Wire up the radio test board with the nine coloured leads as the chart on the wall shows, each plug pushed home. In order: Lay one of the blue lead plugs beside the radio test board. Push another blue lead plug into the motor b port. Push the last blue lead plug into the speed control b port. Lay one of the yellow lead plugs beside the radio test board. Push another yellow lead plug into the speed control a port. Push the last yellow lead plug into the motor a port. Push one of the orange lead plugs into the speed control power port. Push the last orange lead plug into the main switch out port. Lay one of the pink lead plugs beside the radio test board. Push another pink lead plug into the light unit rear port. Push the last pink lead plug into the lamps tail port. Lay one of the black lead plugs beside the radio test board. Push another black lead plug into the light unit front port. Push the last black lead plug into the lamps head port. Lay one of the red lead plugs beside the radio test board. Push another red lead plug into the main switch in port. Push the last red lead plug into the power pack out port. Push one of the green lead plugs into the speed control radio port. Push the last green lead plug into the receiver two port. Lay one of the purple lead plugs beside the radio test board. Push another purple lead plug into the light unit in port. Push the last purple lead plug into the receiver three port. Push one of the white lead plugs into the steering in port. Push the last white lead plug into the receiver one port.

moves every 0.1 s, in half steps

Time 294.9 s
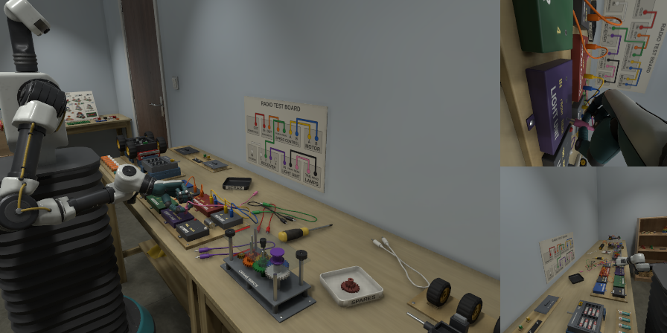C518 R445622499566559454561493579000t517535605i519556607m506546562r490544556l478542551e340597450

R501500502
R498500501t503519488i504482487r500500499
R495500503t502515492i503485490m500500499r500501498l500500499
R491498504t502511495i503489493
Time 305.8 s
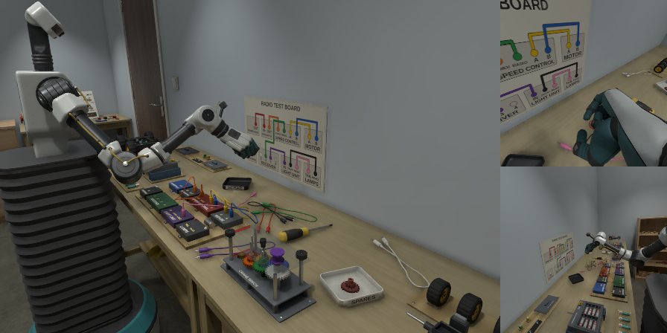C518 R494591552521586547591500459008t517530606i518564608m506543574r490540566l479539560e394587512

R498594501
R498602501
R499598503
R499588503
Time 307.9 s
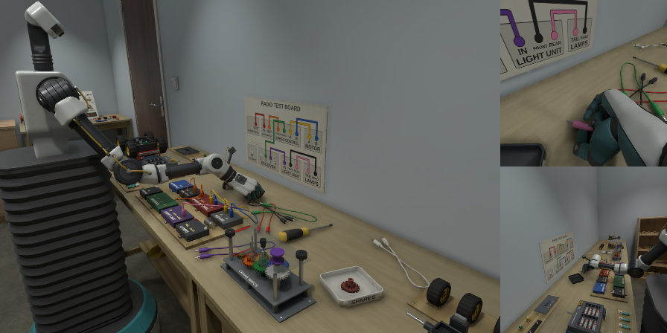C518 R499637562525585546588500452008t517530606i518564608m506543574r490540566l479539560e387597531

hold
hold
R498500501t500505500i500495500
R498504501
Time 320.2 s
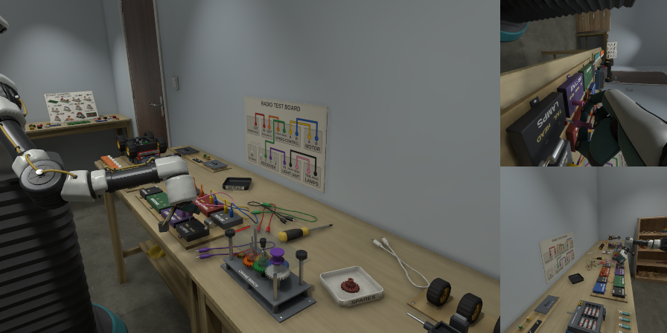C518 R451619493543567561422494562000t517535606i523556608m507546563r490543556l478542551e375573437

R503506501522500485500
R502506499520500486500
R500506500511500490500
R498506501505500496500
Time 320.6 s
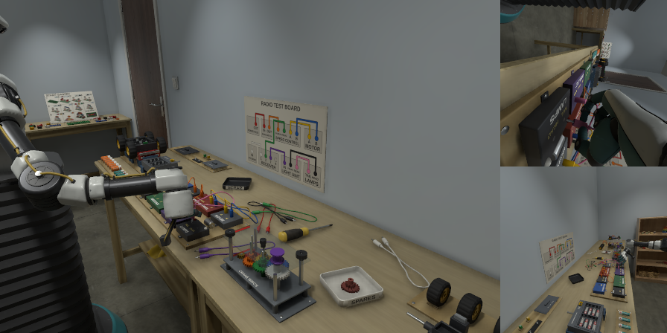C518 R452621493548555569421493561001t518535606i523556608m507546563r490543556l478542551e374573437

Rt503513493
R496498502
hold
hold
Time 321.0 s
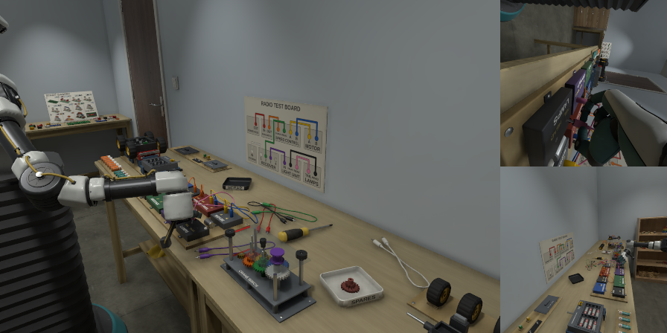C518 R452622493548554569421493561001t518535606i523556608m507546563r490543556l478542551e374574437

Rt504513492
hold
hold
hold
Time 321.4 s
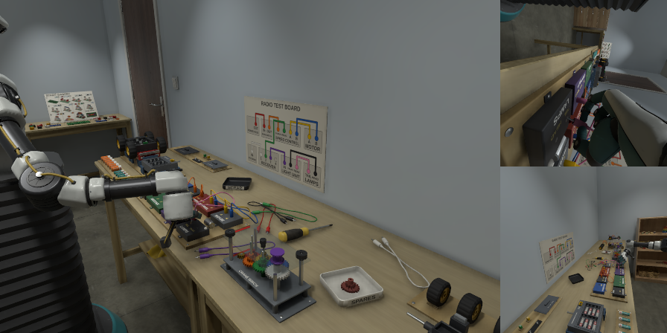C518 R452622493548554569421493561001t519535606i523556608m507546563r490543556l478542551e374574437

hold
hold
hold
R497498504
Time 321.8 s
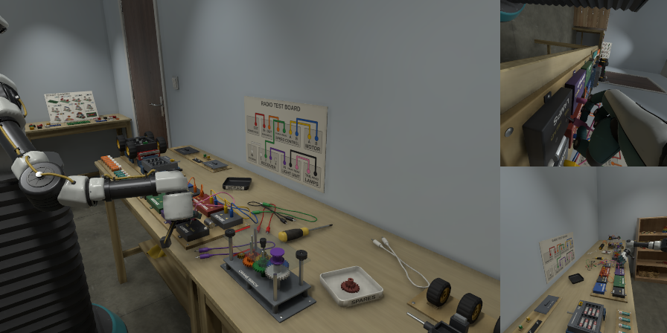C518 R452622493548554569421493561001t520535606i523556608m507546563r490543556l478542551e374574437

R498500505
hold
hold
hold
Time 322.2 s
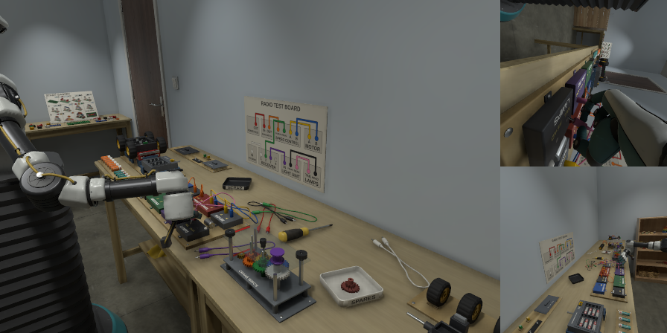C518 R452622494548554569421493561000t519535606i523556608m507546563r490543556l478542551e374574438

hold
hold
R499498503
R499500503t503513493i498489493
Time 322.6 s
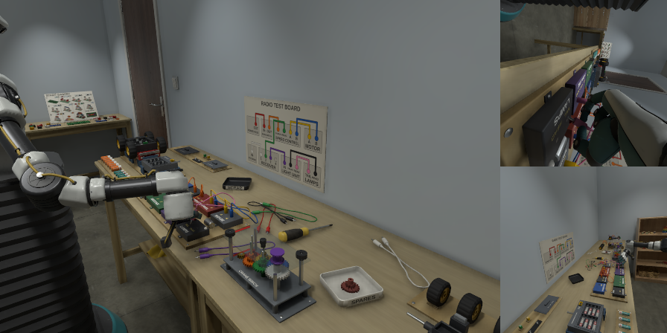C518 R452622494548554569421493561000t520535606i523556608m507546563r490543556l478542551e374574438

hold
Rt503514493i498487492
hold
Rt504513493i498488493
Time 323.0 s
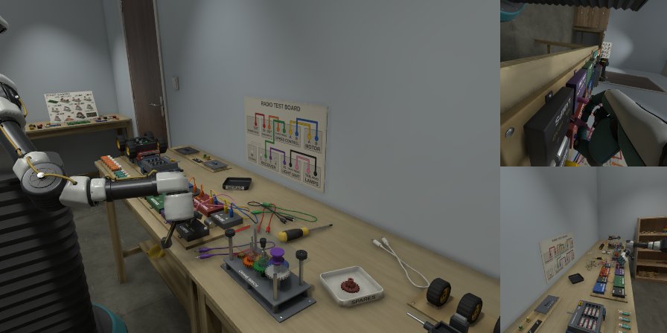C518 R452622494548554569421493561001t519535606i520556608m507546563r490543556l478542551e374575438

R496498502t504515491
Rt502518489i503487492
Rt501520487i503485490
Rt501522485i504482488
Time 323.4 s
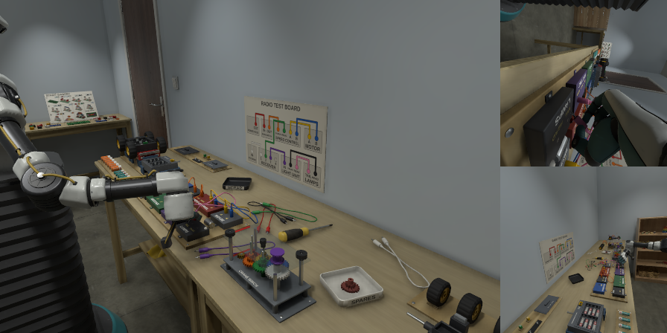C518 R452622494548554569421493561000t523535606i519556608m507546563r490543556l478542551e374575438

Rt501524483i505480486
R504498500t501525482i505479485
R519496498
R521496499
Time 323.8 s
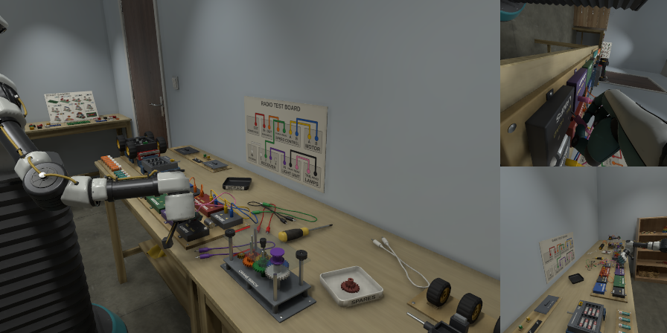C518 R454622494548554569421493561000t523536606i519556608m507546563r490543556l478542551e375575440

R513496500
Rt500522484i505480486
R497498499t499518488i504484490m500500499r500501499l500500499
R495500498t498514491i503488493m500500498l500501499
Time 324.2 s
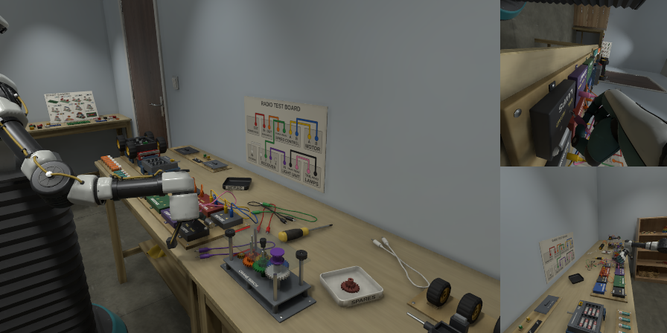C518 R456622493548554569421493561000t523536606i519556608m507546563r490543556l478542551e377575443

R496500495t498511493i502490495
R494498492t498514491i502488493m500499500
R495500489t499516489i503485491m500500501l500499501
R493500490t499519487i502482488r500500501
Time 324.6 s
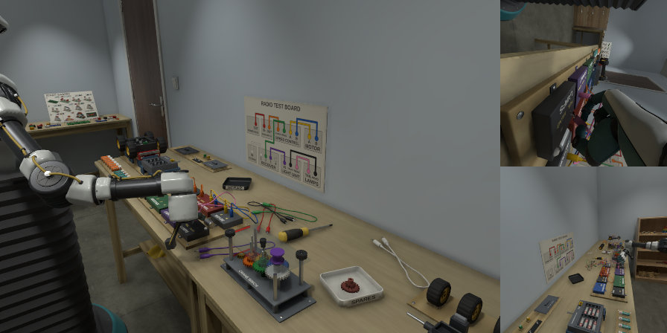C518 R455622492548554569421492561000t522536606i522557609m507545562r490544555l478543550e377574442

R491496491498500501500t500521486i501479485m500500501
R488492494t501523484i504478484l501500500
R488492494496500502500t501524482i505478483
R488492497l501500500
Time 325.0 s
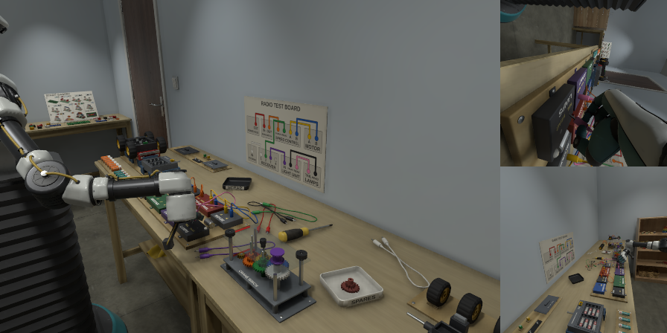C518 R454622491548555568421492561000t520537606i518557608m507545562r490544556l478542551e376574439

R488492497496500502500t502523482
R487492495496500502500
R488492497t501520486i504481487
R488494499498498501500t500516489i503484490m500501498r500500498l500501499
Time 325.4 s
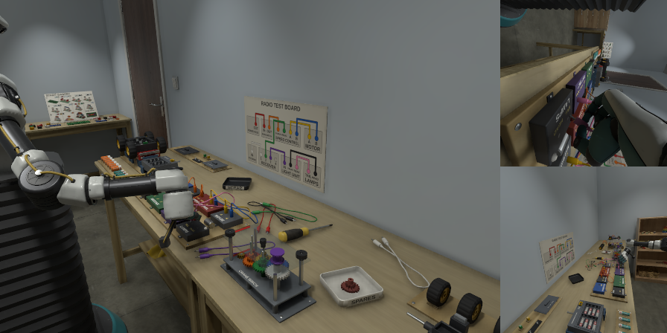C518 R452621490547557567421493561000t520537606i519557608m507545562r490544556l478542551e374573436

R488496499496500502500t500511492i502488493
R490496498t500511493i502489494m500500499r500500499
Ri499489493m500499501r500500501l500500501
R496496500
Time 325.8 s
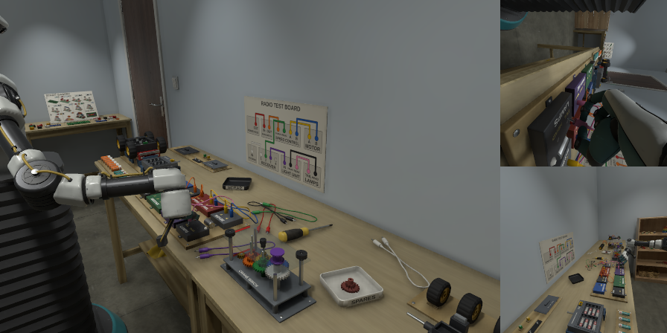C518 R451621490547559566422493562000t518536606i521556608m507545561r490544555l478543550e373572435

hold
hold
hold
hold
R496490502
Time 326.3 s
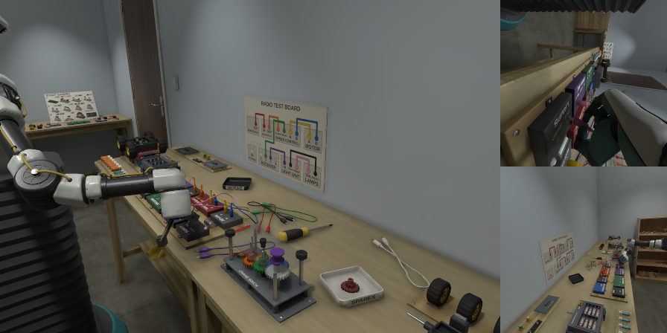C518 R451621490547559566421493562000t519536606i519556608m507545562r490544556l477543551e373572435

R497484504498500501500
R497482508490500507500
R495486513482500513500
R495488518477500517500
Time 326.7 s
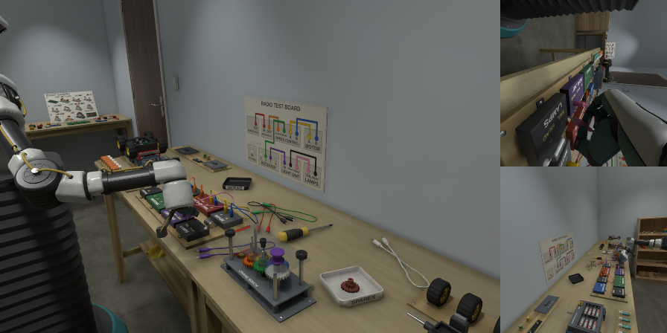C518 R450619491543567561422494562000t519536606i519556608m507545562r490544556l477543551e374571435

R497490517476500516500
R497490512485500510500
R498494505493500503500
R496496500498500501500
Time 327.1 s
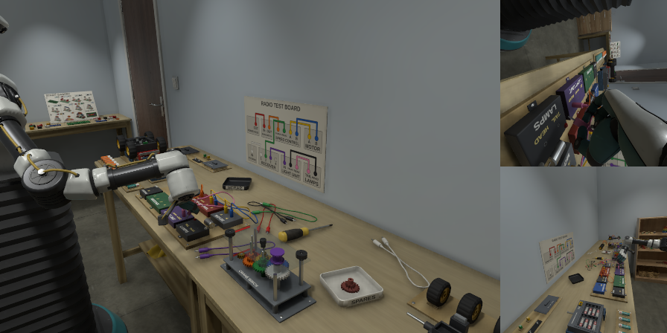C518 R450619493539574555422495562000t519536606i519556608m507545562r490544556l477543551e375573438

R497496499
hold
hold
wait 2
R500500500510500493500
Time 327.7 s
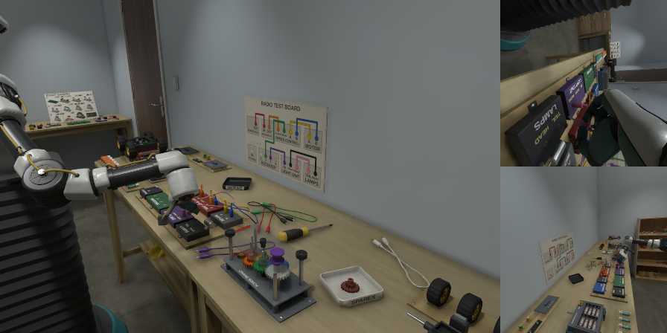C518 R450619493538574555422494562000t519536606i519556608m507545562r490544556l477543551e375573438

R504504498522500485500
R507508497526500481500
R507508497526500481500
R506508499528500480500
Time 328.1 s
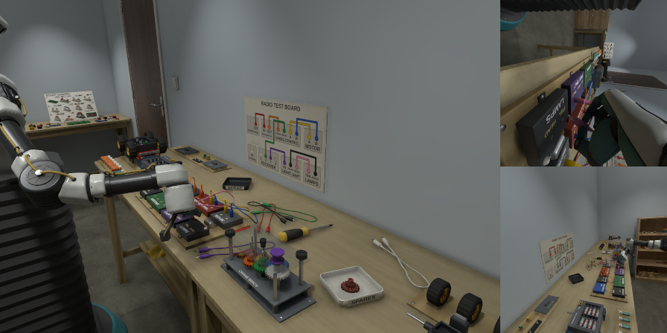C518 R452620492547558567421493561000t519536606i519556608m507545562r490544556l477543551e374573437

R506506499526500481500
R502506499516500488500
R500504500
hold
